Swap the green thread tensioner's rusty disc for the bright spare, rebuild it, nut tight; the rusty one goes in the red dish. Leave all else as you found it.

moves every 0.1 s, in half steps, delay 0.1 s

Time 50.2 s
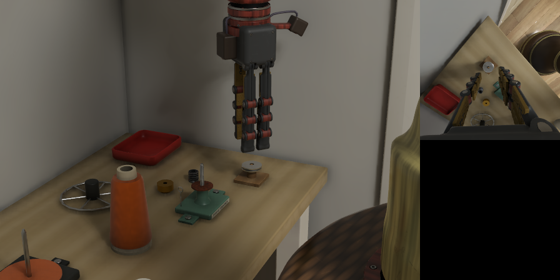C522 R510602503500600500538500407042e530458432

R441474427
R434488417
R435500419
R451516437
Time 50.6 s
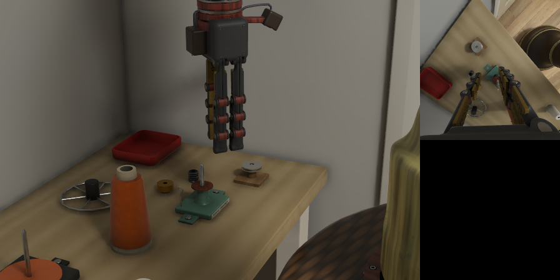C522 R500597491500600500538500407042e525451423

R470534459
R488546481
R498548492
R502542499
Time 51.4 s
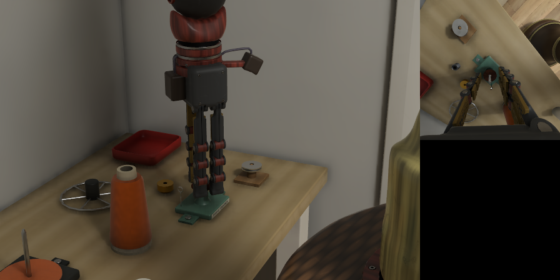C522 R493611482500600500538500407042e519457424

hold
hold
R501498497500500500485
hold
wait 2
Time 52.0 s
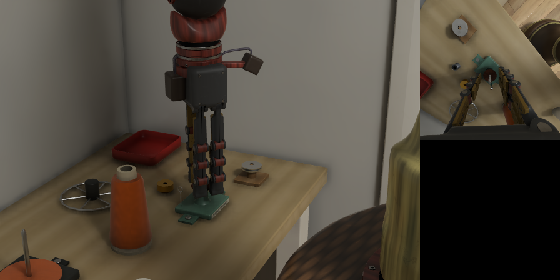C522 R493611482500600500538500407042e519457425

hold
hold
hold
hold
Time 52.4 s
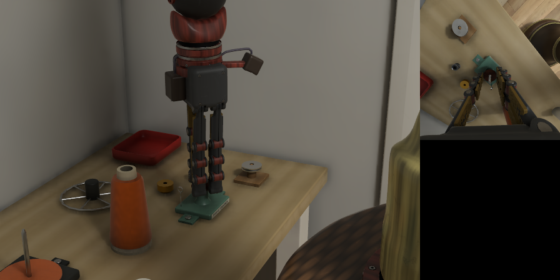C522 R493611482500600500538500407032e519457425

R501494497
R501484497
R501470497
R501458497
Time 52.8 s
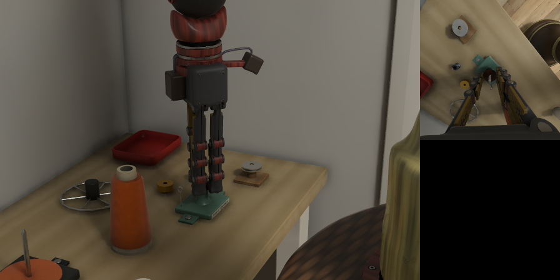C522 R493611482500600500538500407031e519457424

R501452497
R499448498
R498450501
R491460518500508500500
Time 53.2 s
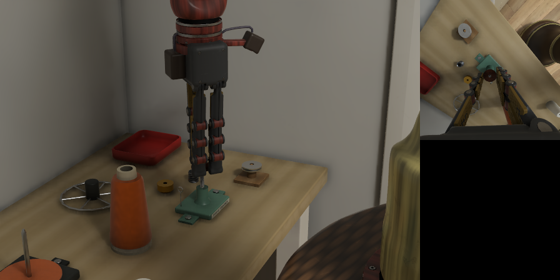C522 R493602482500600500538500407031e521452420

R482474536500516500500
R471488559500528500500
R463494577500536500500
R458496586501542502500
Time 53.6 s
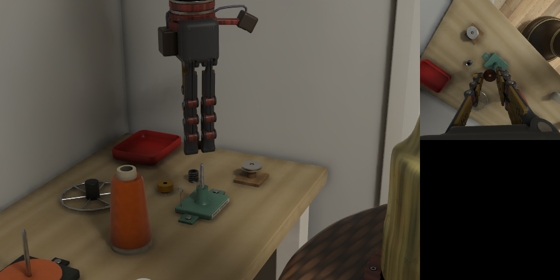C522 R490597489500600500528500404031e520452422

R457496589503542501500
R456496587503542501500
R456496587503544501500
R458500586503548501500
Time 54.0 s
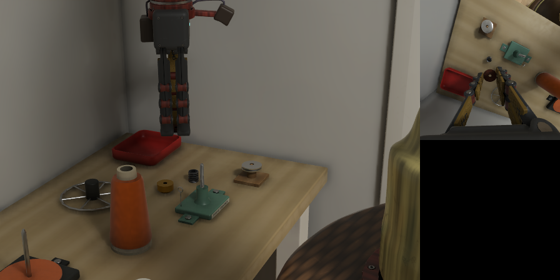C522 R482597504500600499503499400031e515462431

R459506583503552501500
R462516575503548501500
R465528569503538501500
R472544556503520501500
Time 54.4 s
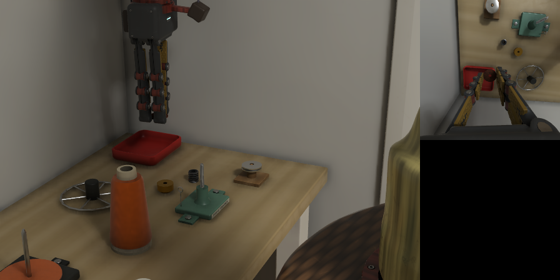C522 R474598522500600499469499405031e510476441

R479554542
R487552522
R496538509503500501500
R499518498
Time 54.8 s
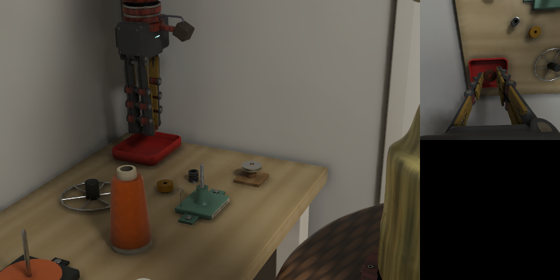C522 R468609534500600499457500410031e507491448

hold
R501496497
hold
R501498497
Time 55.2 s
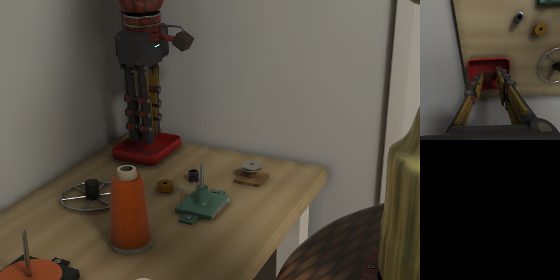C522 R468612534500600500457500410031e507493448

R501502497
R500514496
R500524496
R501528497
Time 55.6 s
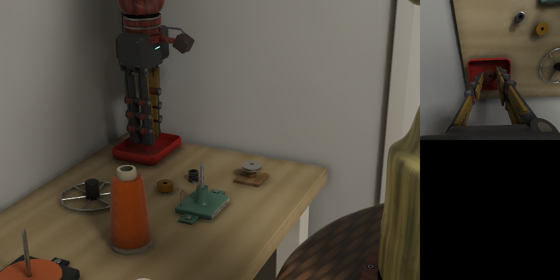C522 R468613534500600500457500410031e507494448

R501520497500500500510
R501506497500500500507
hold
hold
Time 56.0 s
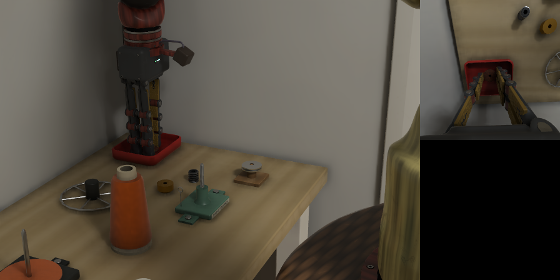C522 R468618534500600500457500410031e506498449

hold
hold
hold
hold
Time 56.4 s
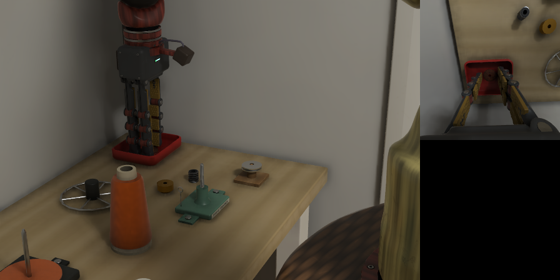C522 R468618534500600500457500410038e506497449

hold
hold
R502496495
hold
hold
R501494497
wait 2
R501476497
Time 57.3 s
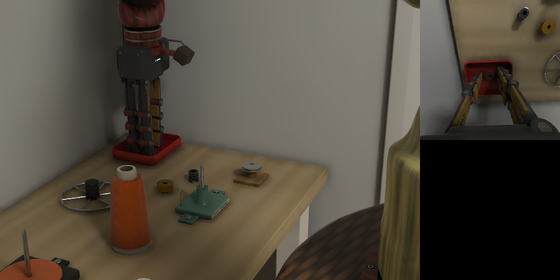C522 R468618534500600500457500410038e507497449

R504456494
R514442488
R529446478500496500504
R547460470500480500500
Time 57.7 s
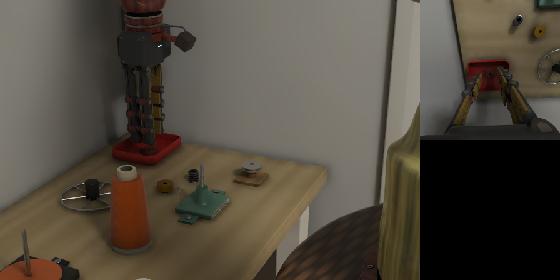C522 R469612533500600500457500410038e508492448

R559474461500462500500
R572488452499452498500
R580492446499452498500
R586496444500452500500
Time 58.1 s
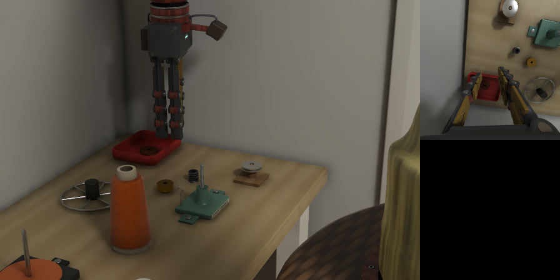C522 R482606525500600501482501402042e514479444

R588496443500454500500
R588496443499454498500
R586496444499454498500
R580500449499454498500
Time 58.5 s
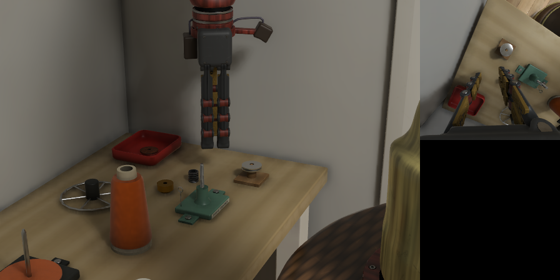C522 R500606514500600501514501401042e523468438

R568502457499456498500
R548510467499472498500
R529514478499488498500
R514512488
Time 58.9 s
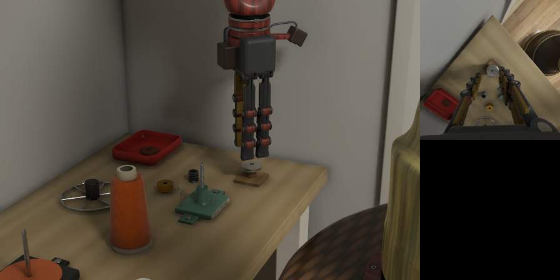C522 R511608507499600501537501407042e530463435

R504502496
hold
hold
R501506497
R499516498
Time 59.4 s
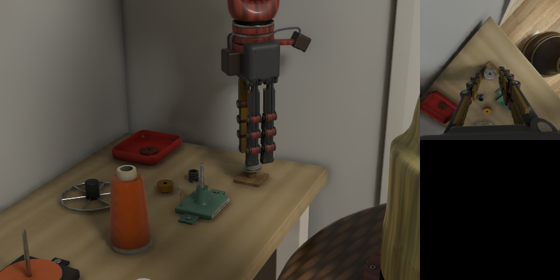C522 R513610506500600500538500407042e530463435

R499524498
R499520498
R500512496
R500502496
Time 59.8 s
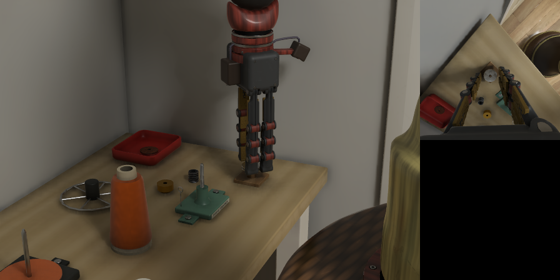C522 R513614506500600500538500407042e530466437

hold
R501496497500500500485
hold
hold
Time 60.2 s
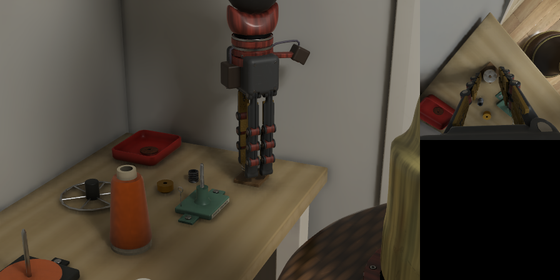C522 R513615506500600500538500407042e530467437

hold
hold
hold
hold
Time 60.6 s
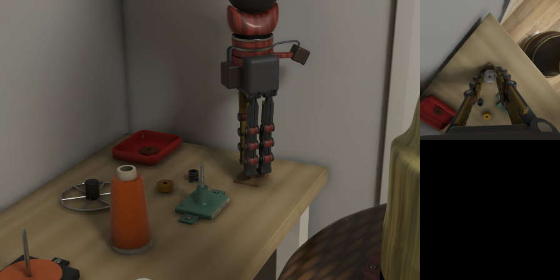C522 R513615506500600500538500407032e530467437

hold
R499476498
R498456496
R496438493
R493438486
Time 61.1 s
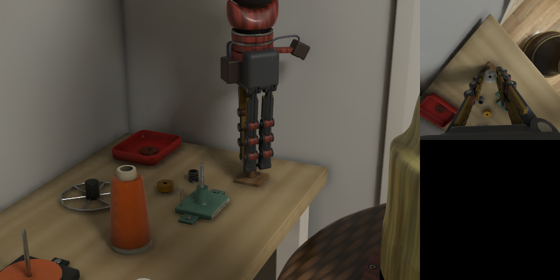C522 R513611506500600500538500407031e530464436

R483442475
R470452462
R453464443
R440478425
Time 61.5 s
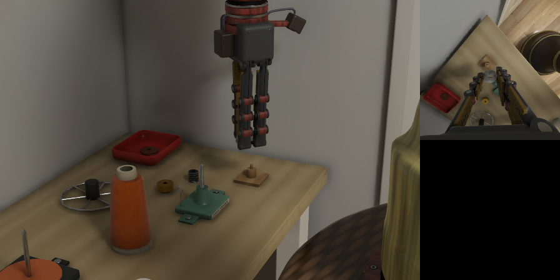C522 R510602503500600500538500407031e529456429

R435490416
R439498419
R454508440
R471512461
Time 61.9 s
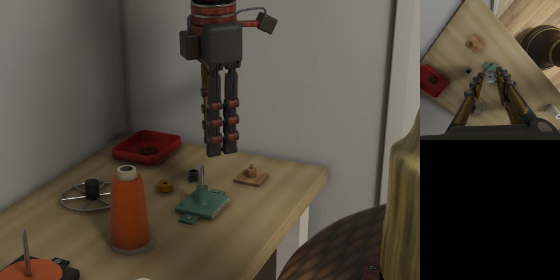C522 R497598487501600501538500407031e523451420

R488510481
hold
hold
R501496497
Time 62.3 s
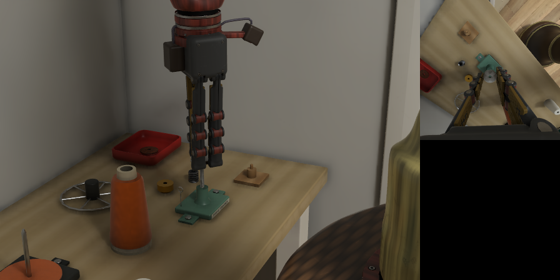C522 R493601482501600500538500407031e521451419

hold
hold
hold
R499498498
hold
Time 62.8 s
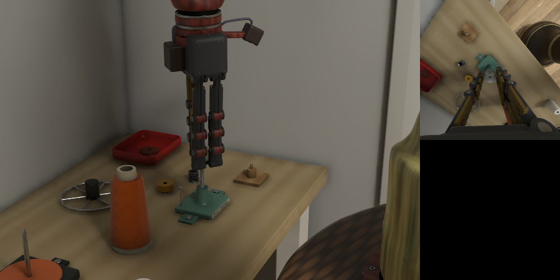C522 R493601482500600500538500407031e521451419

hold
hold
R501498497
R504502498
R504506498
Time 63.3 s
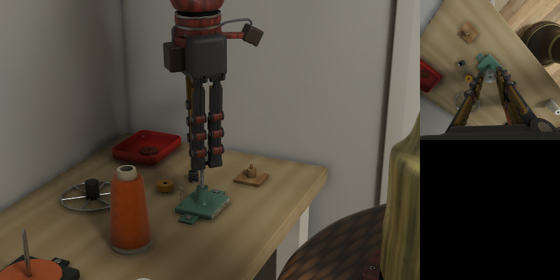C522 R493601482500600500538500407031e521451419

R501508497
hold
hold
R501496497
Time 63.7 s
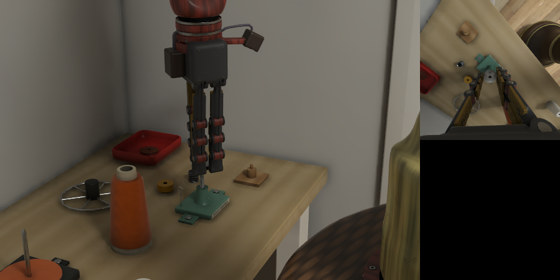C522 R493603482500600500538500407031e521452420

hold
hold
R499504498
R499512498
R501522497
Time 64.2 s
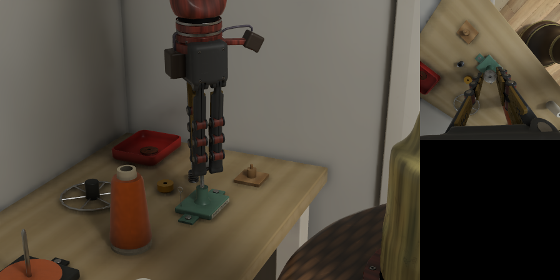C522 R493604482500600500538500407031e521452420

R501528497501500502500
R501530497
R501526497500500500511
R501514497
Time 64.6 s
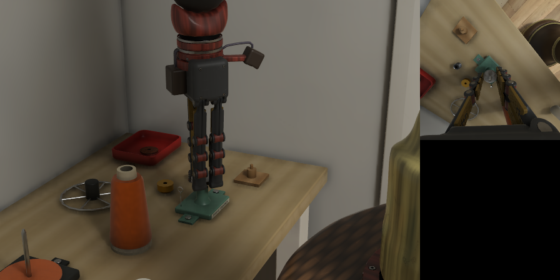C522 R493610482500600500538500407031e520456423

hold
hold
hold
hold
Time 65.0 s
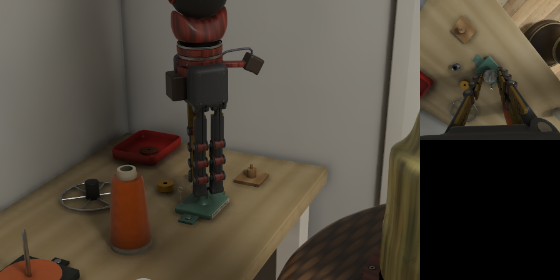C522 R493611482500600500538500407034e519457424

hold
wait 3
R501480497
R501464497
R499444498
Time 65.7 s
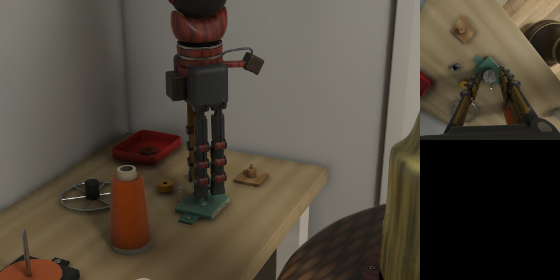C522 R493611482500600500538500407042e519457424

R498438501
R494442528
R489460559
R486488588
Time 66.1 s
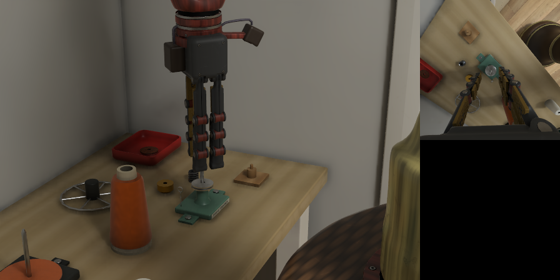C522 R493600483500600500538500407042e521451420

R482512598
R485540581
R491560554
R496562522
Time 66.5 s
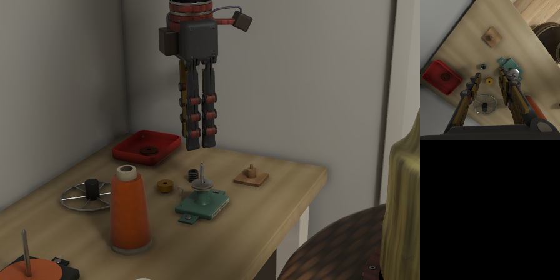C522 R490602502500600499538499407042e519460430

R499544507
R499522498
hold
R501498497
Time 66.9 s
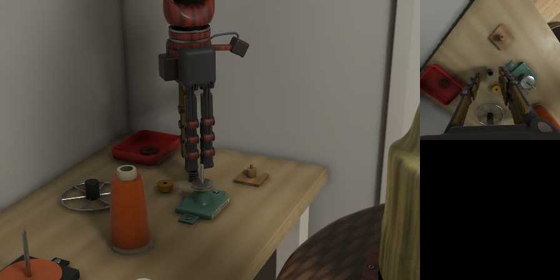C522 R489612505500600499538499407042e517468435

hold
hold
R501512497
R501526497
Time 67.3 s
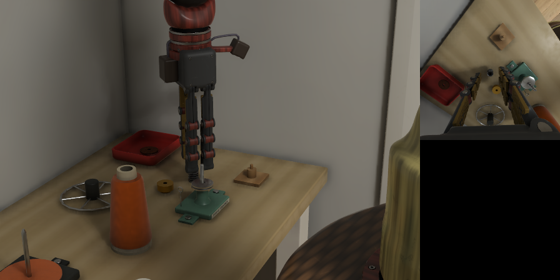C522 R489612505500600500538500407042e517468435

R503534496
R500528500
R501516497
hold
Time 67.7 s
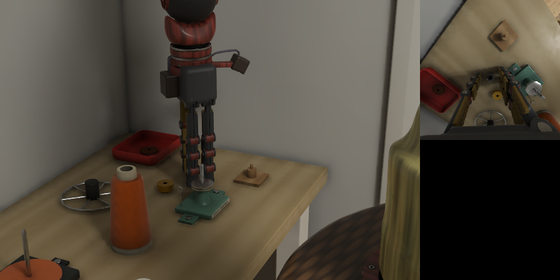C522 R489618505500600500538500407042e517472437

hold
R501494497500500500470
R501496497
hold
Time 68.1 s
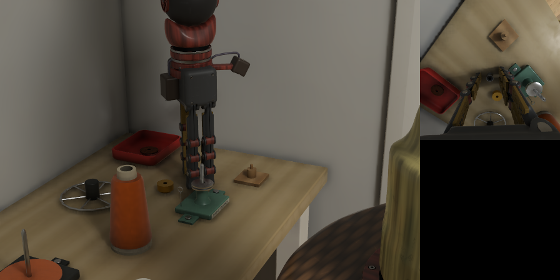C522 R489619505500600500538500407042e516473438

hold
Re495500507
hold
hold
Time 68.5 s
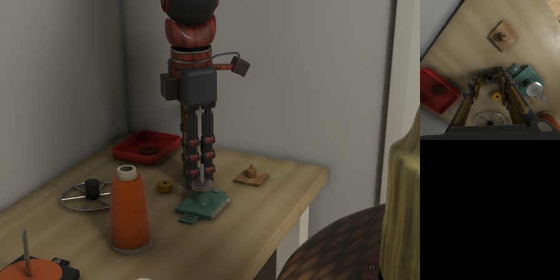C522 R489619505500600500538500407031e516473438

hold
hold
hold
hold
hold
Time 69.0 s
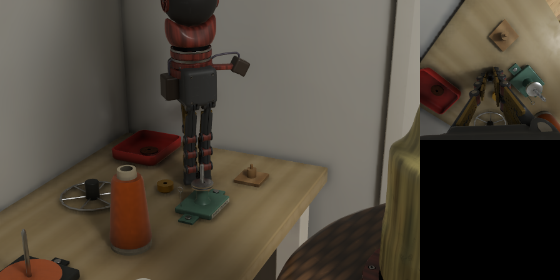C522 R489619505500600500538500407016e516472438

R499476498
R501454497
R500434496
R502434490
R502434486
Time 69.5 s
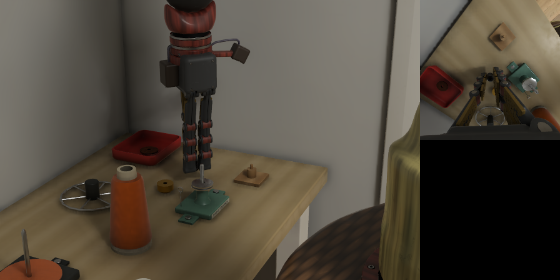C522 R489614505500600500538500407016e517468436

R505440475500500500500
R507446456
R512456434
R513474415
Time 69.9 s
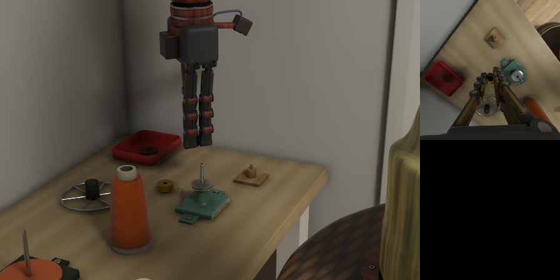C522 R490602502500600500538501407016e519458429

R514490408
R512508425
R508512453
R505510479
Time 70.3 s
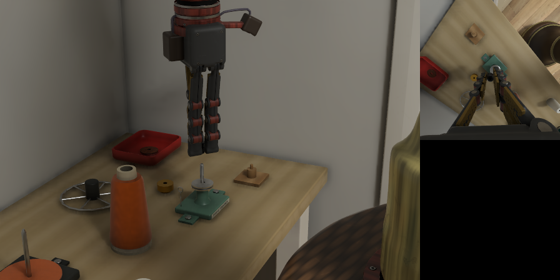C522 R493598484500600501538501407016e521450420

hold
R501498497
hold
hold
